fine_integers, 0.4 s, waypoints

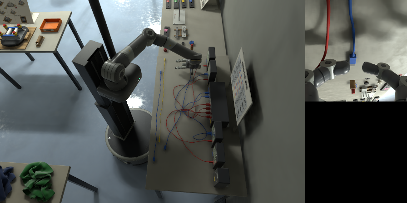R 367 592 36, -24 38 -89, -94 -30 13, 21, tips 0 -23 158, 30 123 159, 0 21 160, -30 124 157. Base. Camera 731 -588 1507, -30 42 -86, 89 45 -8
36674,59221,3641,-23246,17477,6457,2088,0,-2316,15755,3034,12282,15872,0,2102,16016,-3034,12443,15670,0,0,0

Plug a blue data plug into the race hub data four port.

36588,59880,1081,-23331,17262,6551,2105,0,-2377,15782,3034,12605,15552,0,2086,16015,-3034,12448,15664,2,0,-1
